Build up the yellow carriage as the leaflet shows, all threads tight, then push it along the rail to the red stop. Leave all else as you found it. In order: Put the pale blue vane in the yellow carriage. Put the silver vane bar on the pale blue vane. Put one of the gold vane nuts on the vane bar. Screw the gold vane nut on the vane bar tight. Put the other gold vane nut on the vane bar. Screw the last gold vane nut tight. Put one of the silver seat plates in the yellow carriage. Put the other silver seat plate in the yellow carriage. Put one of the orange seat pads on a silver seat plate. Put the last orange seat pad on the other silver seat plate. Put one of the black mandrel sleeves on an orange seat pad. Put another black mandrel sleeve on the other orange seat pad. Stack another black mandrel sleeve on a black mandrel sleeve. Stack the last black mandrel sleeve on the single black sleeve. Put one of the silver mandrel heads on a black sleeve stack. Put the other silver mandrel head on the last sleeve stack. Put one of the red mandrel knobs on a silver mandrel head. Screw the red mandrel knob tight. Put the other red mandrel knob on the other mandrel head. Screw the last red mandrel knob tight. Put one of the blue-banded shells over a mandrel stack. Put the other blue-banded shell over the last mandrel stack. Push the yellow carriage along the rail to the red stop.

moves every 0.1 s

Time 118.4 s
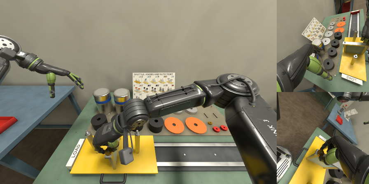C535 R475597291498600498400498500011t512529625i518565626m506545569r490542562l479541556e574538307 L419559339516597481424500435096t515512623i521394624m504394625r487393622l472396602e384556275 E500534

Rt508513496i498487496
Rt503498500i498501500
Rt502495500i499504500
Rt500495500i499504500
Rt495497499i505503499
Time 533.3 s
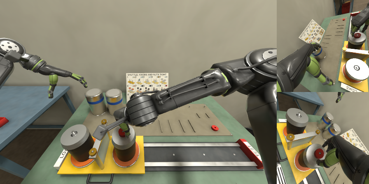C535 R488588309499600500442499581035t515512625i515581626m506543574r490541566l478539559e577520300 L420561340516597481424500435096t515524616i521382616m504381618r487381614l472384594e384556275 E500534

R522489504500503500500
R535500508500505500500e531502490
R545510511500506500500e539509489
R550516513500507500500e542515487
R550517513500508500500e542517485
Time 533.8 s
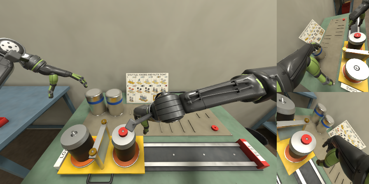C535 R510591315499600500451499587035t515512625i515581626m506543574r490541566l478539559e595523294 L420561340516597481424500435096t515524616i521382616m504381618r487381614l472384594e384556275 E500534

R550517512500508500500e541518481
R549516512500507499500
R549516512500507499500
R550516513501508499500
R550517513501508500500e533518470
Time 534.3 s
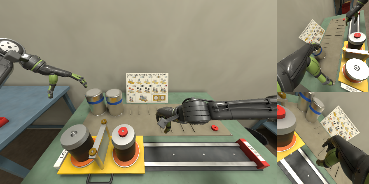C535 R537601322499600501464499593035t515512625i515581626m506543574r490541566l478539559e617534281 L419561340516597481424500435096t515524616i521382616m504381618r487381614l472384594e384556275 E500534

R550517512500507500500
R550516513500507499500
R550516513500508499500
R549516512500508500500
R549516512500507500500
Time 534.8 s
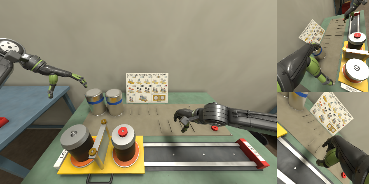C535 R563611329499600500478500597035t515512625i515581626m506543574r490541566l478539559e630544264 L419561340516597481424500435096t515524616i521382616m504381618r487381614l472384594e383556275 E500534

R549516512500507500500
R550516512501508500500
R550516513501508499500
R549515513500507499500
R548515512500507500500
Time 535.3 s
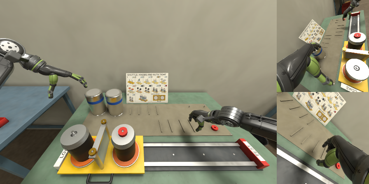C535 R591620336500600500491500600035t515512625i515581626m506543574r490541566l478539559e635551252 L419561340516597481424500435096t515524616i521382616m504381618r487381614l472384594e383556276 E500534

R548516512501508500500
R549516512501508500500
R549516512500507500500
R549515513500507499500
R548515513500508499500
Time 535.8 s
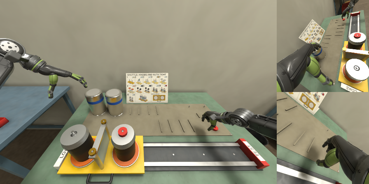C535 R618630344500600500506500600035t515512625i515581626m506543574r490541566l478539559e636554250 L419561340516597481424500435096t515524616i521382616m504381618r487381614l472384594e383556276 E500534

R548516512501508500500
R547516512501507500500
R543514511501507499500
R538511510500506499500
R530509507500504500500
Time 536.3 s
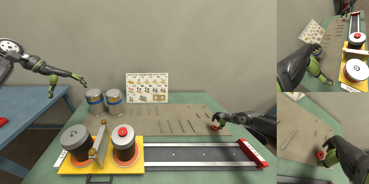C535 R641638350500600499518501598035t515512625i515581626m506543574r490541566l478539559e634556257 L419561340516597481424500435096t515524616i521382616m504381618r487381614l472384594e383556275 E500534

R521506505501503500500
R511502502501502499500
R504500500
hold
hold
hold
